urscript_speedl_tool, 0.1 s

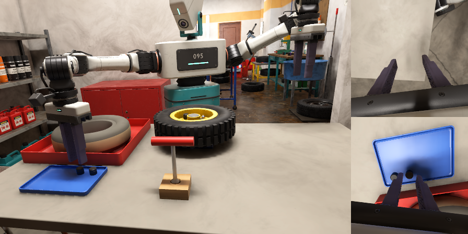R -306 292 606, 0 100 0, -89 0 46, 31. L 464 119 856, 0 100 0, -5 0 100, 62. Base. Camera 1197, -2 29 96, 100 6 0

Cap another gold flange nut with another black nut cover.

speedl(in_tool([0.000, 0.000, 0.031, 0.00, 0.00, -0.17]), a=5) # right
rq_move(192) # right
speedl(in_tool([0.000, 0.000, 0.000, 0.00, 0.00, 0.00]), a=5) # left
rq_move(132) # left
set_base([0.000, 0.000, 0.00])
